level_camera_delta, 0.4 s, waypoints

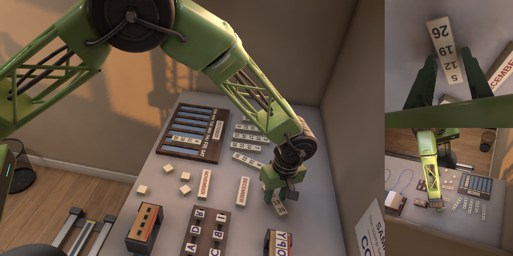R 244 687 493, 0 100 0, -96 0 -28, 39. Base. Camera 702, 0 64 77, 100 0 0

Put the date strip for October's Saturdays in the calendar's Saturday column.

R500507500 B500500500
